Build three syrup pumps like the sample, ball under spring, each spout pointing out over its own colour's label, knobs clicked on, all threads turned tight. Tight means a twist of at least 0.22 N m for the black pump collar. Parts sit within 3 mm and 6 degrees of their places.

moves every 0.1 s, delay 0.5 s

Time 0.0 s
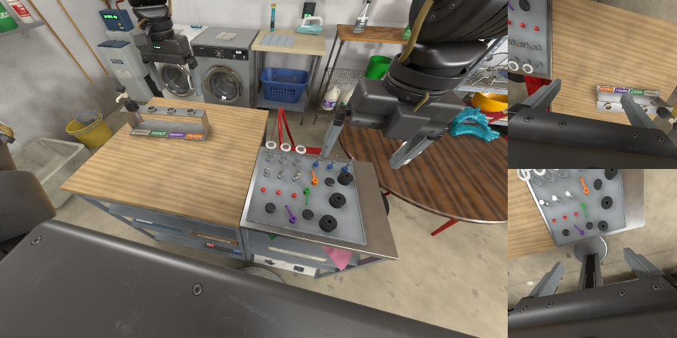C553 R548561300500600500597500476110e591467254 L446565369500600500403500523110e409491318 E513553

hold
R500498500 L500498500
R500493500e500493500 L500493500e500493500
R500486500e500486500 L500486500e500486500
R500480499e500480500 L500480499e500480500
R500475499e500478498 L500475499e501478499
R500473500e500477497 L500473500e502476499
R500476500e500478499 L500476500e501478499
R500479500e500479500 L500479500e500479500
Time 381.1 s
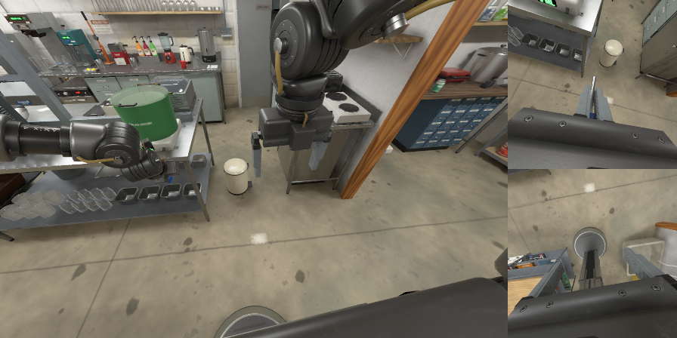C545 R516565312500600500599500517110e572470291 L420620365488577563598500517009e379532297 E490545

L498501501 B559504569
B561505571
B563505576
B566506579
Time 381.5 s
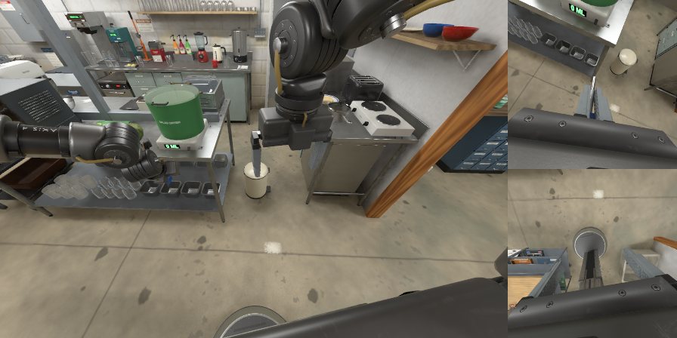C545 R516565313500600500599500517110e571470293 L420620365489576564598500517009e378532298 E490545

B568506580
B569506580
B570506582
B571506584
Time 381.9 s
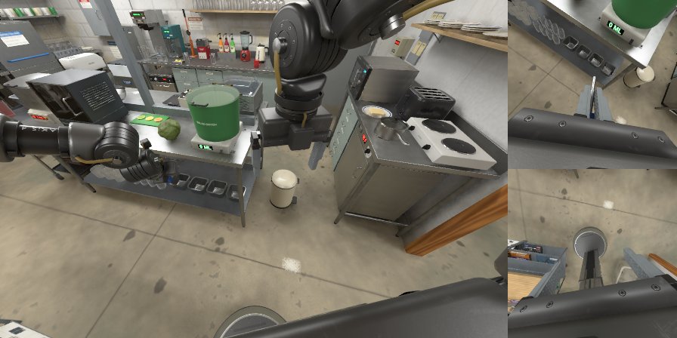C545 R516565312500600500599500517110e571470293 L419620364488577563598500517009e377532297 E490545

L498500499 B570506582
B569506581
B567506580
B566506577
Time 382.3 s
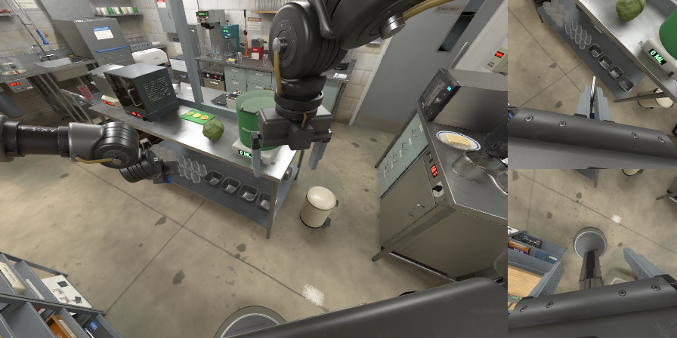C545 R516565312500600500599500517110e570470294 L419620364489577563598500517009e377532297 E490545

B563505573
B561505569
B558504566
B555504561
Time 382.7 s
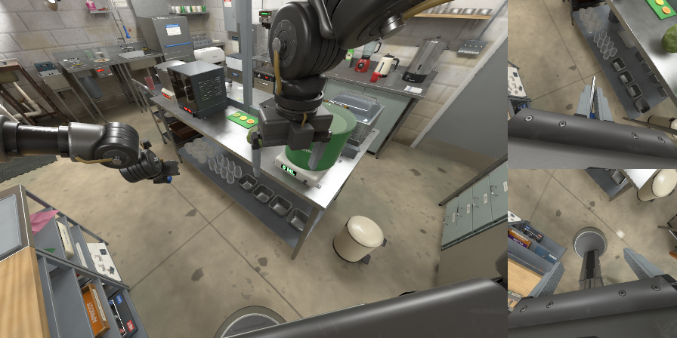C545 R516565312500600500599500517110e571470294 L419620364489577563598500517009e377532297 E490545

B551503557
L500499499 B546503551
B542502547
B538502541
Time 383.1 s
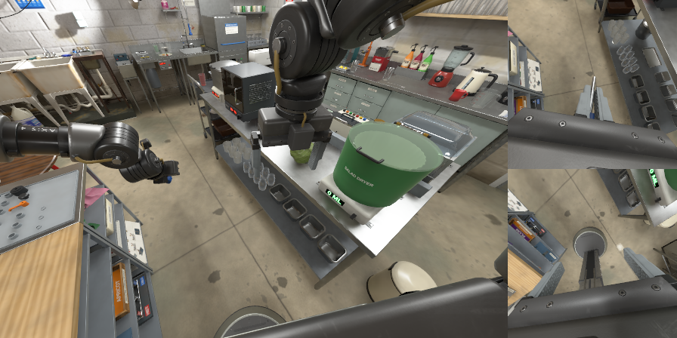C545 R516565312500600500599500517110e571470292 L419620364489577563598500517009e378532297 E490545

B533501535
L501499499 B527501528
B522501521
R502499497 L502498498 B516500516
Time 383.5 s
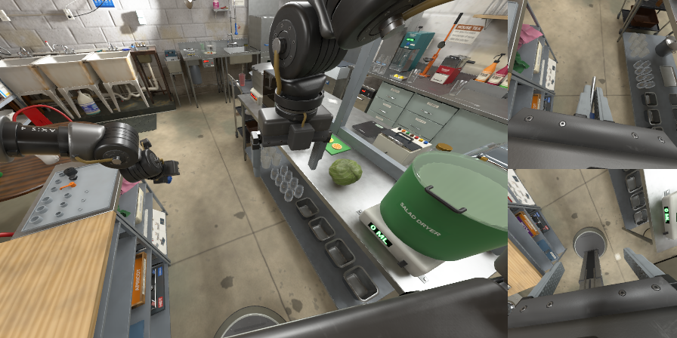C545 R516565312500600500599500517110e573470291 L420620364489577563598500517009e379532297 E490545

R503499497 B510500510
B505500505
L502498498 B504500503
B507500502
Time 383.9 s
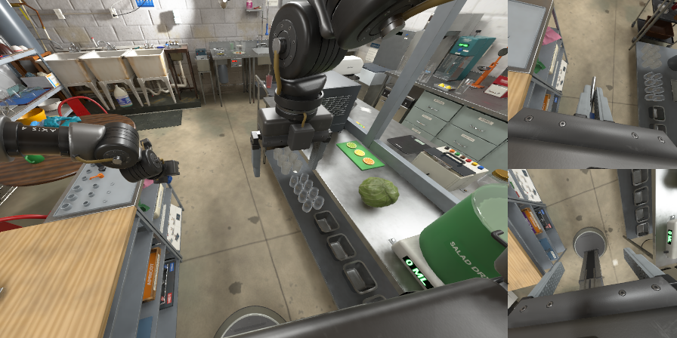C545 R516565312500600500599500517110e574470289 L420620364489577563598500517009e380532297 E490545

B514500502
B522500500
B530500497
B537500495
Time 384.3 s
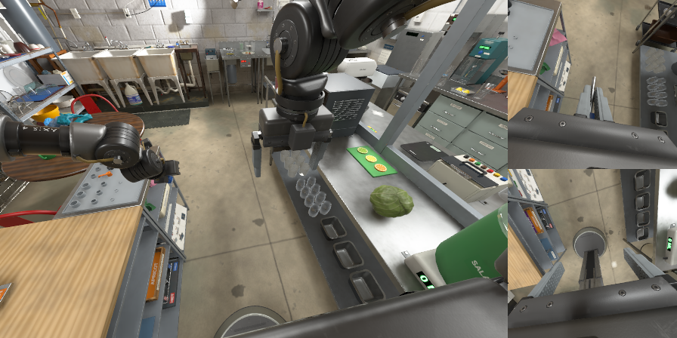C545 R517565312500600500599500517110e574470288 L420620365489577563598500517009e381532298 E490545

B542500495
B547500495
B552499495
B557499495
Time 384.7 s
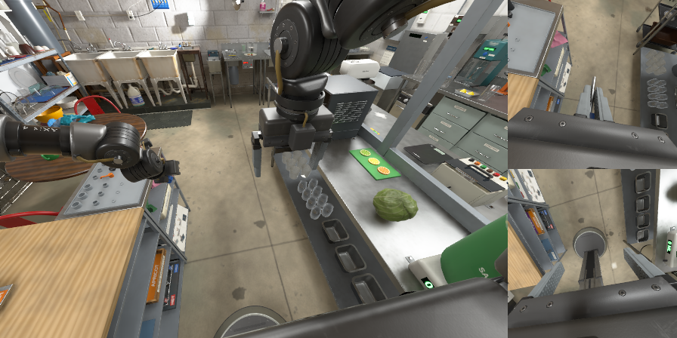C545 R516565313500600500599500517110e574470291 L420620365489576564598500517009e381532301 E490545

B562499497
B566499499
B568499499
B570499499
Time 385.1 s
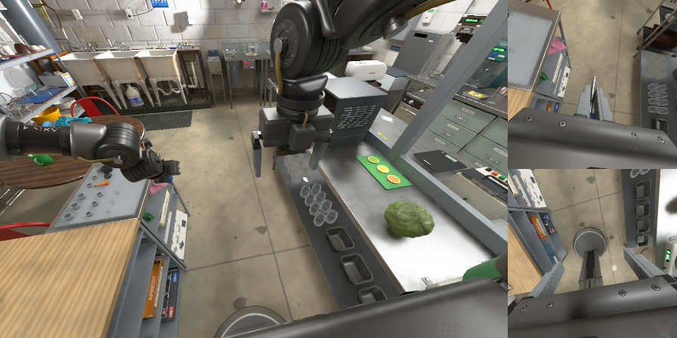C545 R516565312500600500599500517110e574470291 L420620365489576563598500517009e380532301 E490545

B571499500
B572499501
B571499501
B570499501
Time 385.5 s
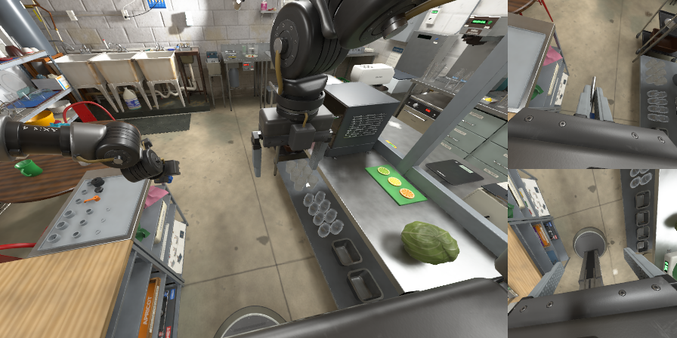C545 R517565312500600500599500517110e574470291 L420620365489576563598500517009e380532302 E490545

B568500502
B566500503
B563500501
B559500500
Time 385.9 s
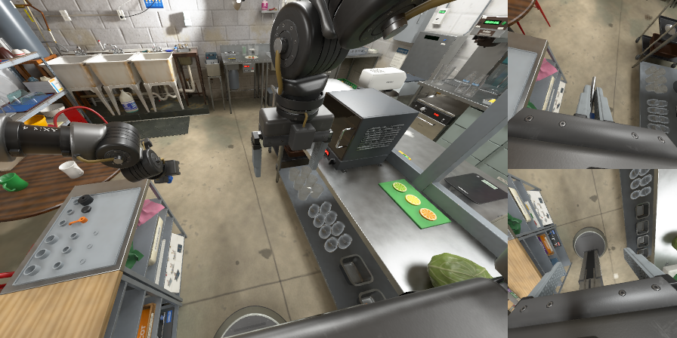C545 R517565312500600500599500517110e574470292 L420620365489576563598500517009e380532302 E490545

B555500501
B549500500
B544500500
B538500500
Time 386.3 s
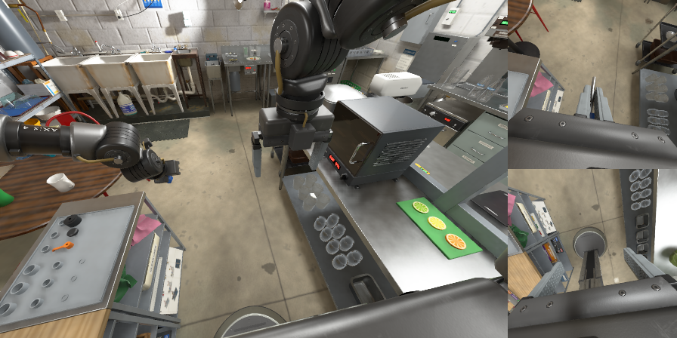C545 R517565312500600500599500517110e574470291 L420620365489577563598500517009e381532301 E490545

B531500500
B525500500
B518500500
B510500500
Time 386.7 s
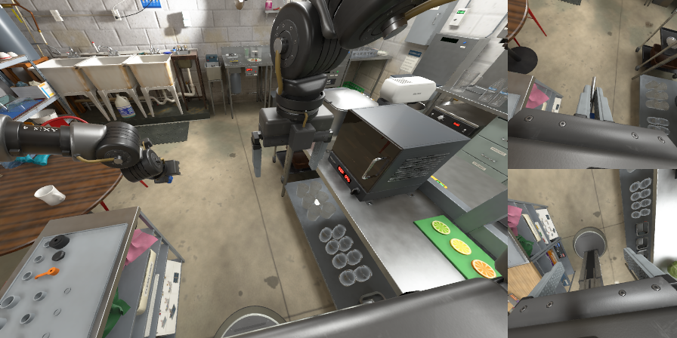C545 R517565312500600500599500517110e574470289 L420620365489577563598500517009e381532299 E490545

hold
hold
hold
E510502
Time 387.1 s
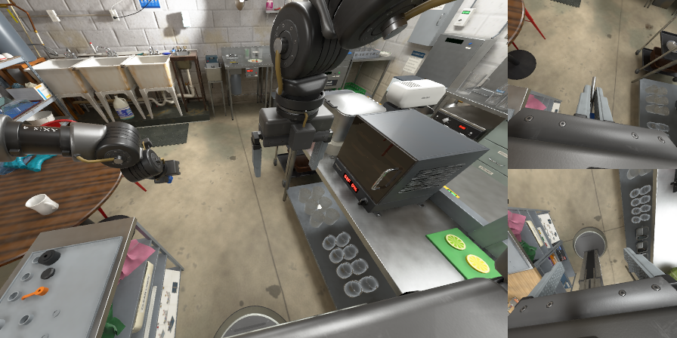C545 R517565312500600500599500517110e574470288 L420620365489577563598500517009e381532298 E490545

E533504
E566508
E599512
E625516
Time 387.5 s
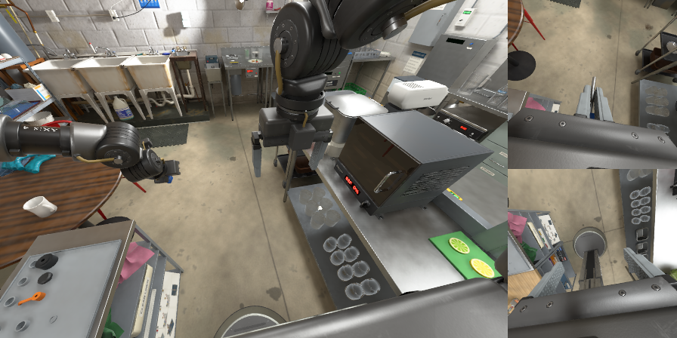C545 R517565312500600500599500517110e574470288 L420620365489577563598500517009e381532298 E490545

E641518
E646518
E638517
E616514
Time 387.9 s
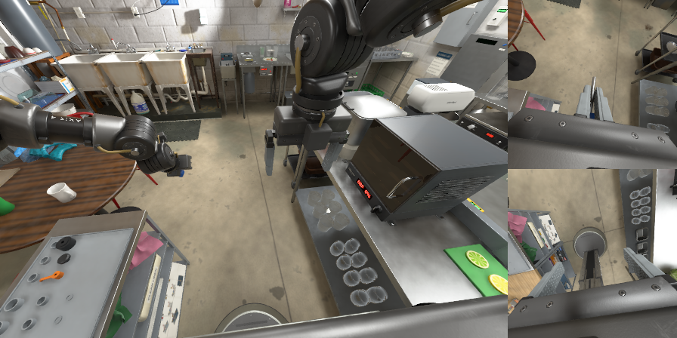C546 R530564309500600500600500500110e583470274 L444620376499577564600500501009e394532316 E499546

E586510
E551506
hold
hold
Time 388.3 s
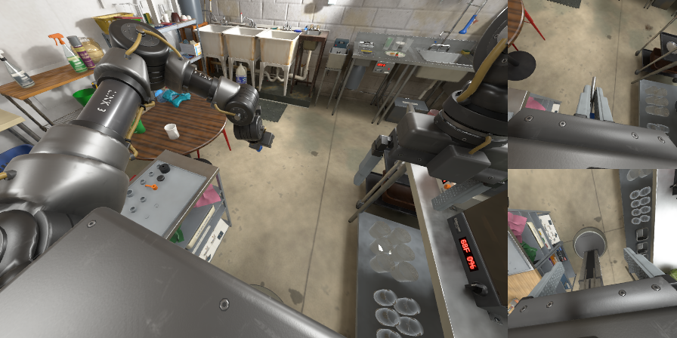C550 R569563279500600500583500444110e595468222 L535618383535576554583500445009e461530362 E533550

hold
hold
hold
hold
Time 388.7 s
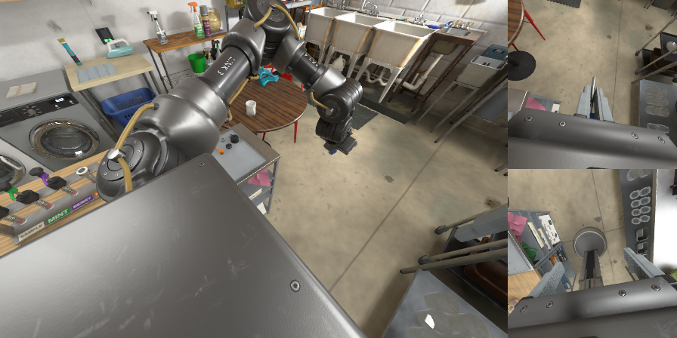C553 R582562252500600500558500419110e585468189 L587617362552577538559500419009e510529367 E554553

B502500500
B507500500
B513500501
B512500501
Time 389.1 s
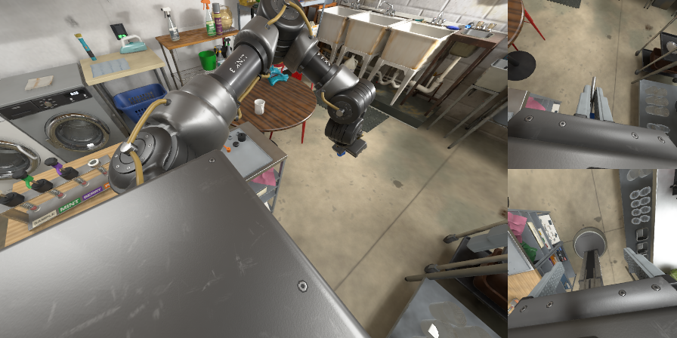C553 R582562250500600500557500418110e584468188 L589617360553577537557500418009e512529367 E555553

B507500503
B504500508
B507500516
B512500526
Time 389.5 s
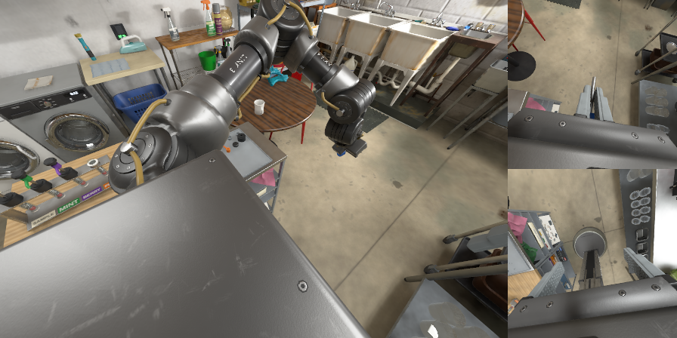C553 R582562251500600500557500418110e585468188 L589617360553576537557500418009e513529368 E555553

L499500501 B517501535
R504502505 L502503504 B521501544
L503504505 B525501549
B529501556
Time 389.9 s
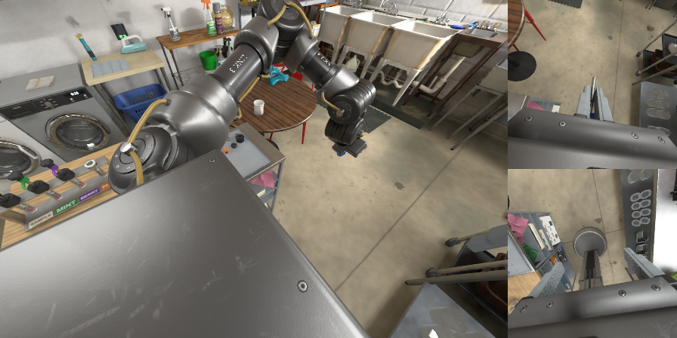C553 R582562251500600500557500418110e584468188 L589617360553577537557500418009e512529368 E555553

R498499500 L498499500 B532502564
B534502571
B536502573
L499501502 B538503576
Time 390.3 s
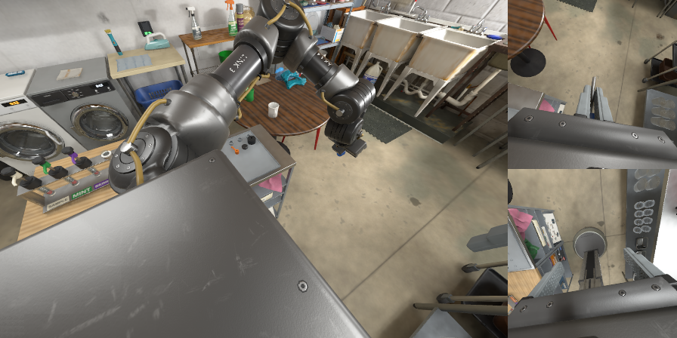C553 R582562251500600500557500418110e584468188 L589617360553577537557500418009e511529367 E555553

B539503581
R500500501 B541503582
B541503580
B541503582
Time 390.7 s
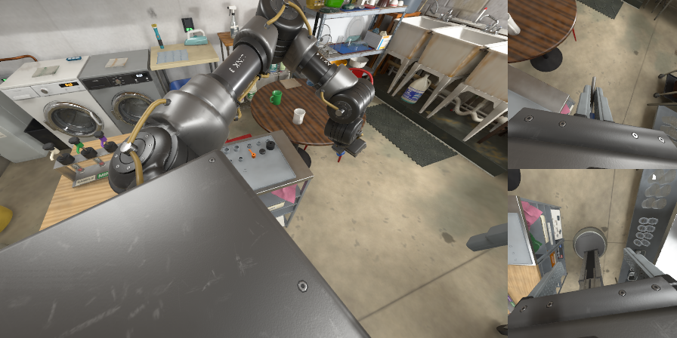C553 R582562251500600500557500418110e585468188 L589617360553576537557500418009e512529368 E555553

B539503581
B538503578
B536503573
B535503569
